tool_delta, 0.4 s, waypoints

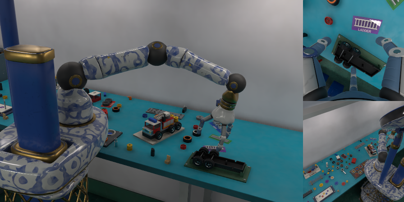R 273 666 1219, -20 97 9, 88 22 -42, 119, tips 0 -68 147, 59 34 147, -59 34 147. Base. Camera 757, 1 39 92, 100 -2 0

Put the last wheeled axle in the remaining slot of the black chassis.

R500500500500500500499t500501500i500500500m500500500 B555481500
